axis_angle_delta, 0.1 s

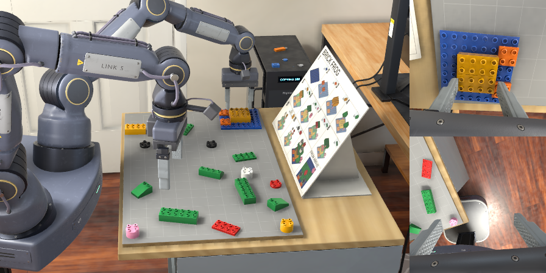R 422 -160 288, 0 0 -100, 0 -100 0, 110. L 470 607 59, 0 0 -100, -98 -22 0, 59. Base. Camera 689 -1326 1031, -15 86 -49, 99 17 1

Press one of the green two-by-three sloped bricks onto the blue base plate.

right position: 0.0 0.0 0.0
left position: -1.5 -3.8 1.4; rotation: -0.06 -0.14 0.99 1.8; gripper: 2.6
base: 0.0 0.0 0.0
